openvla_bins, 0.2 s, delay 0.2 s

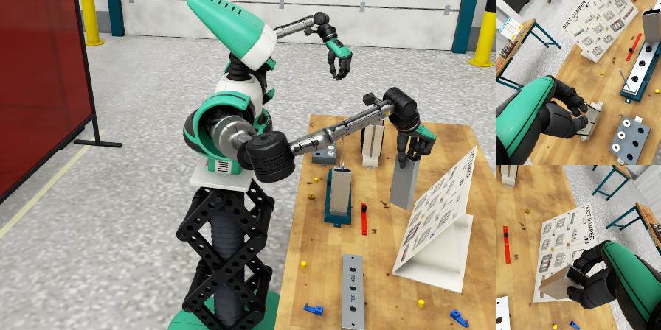R 422 -10 1361, -1 88 47, 77 -29 56, 19, tips 15 28 124, 24 63 126, 6 63 125, -10 43 56, -22 42 51. L 340 -341 1967, -1 88 48, -71 -34 61, 4, tips 15 -38 124, 24 -56 125, 6 -57 125, -10 -40 66, -21 -39 60. Base. Camera 1012, 0 -87 -49

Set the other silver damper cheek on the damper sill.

123 104 159 128 116 121 11 128 128 128 128 128 128 128 128 128 128 128 128 128 128 128 128 128 128 128 128 128 10 128 128 128 128 128 128 128 128 128 128 128 128 128 128 128 128 128 128
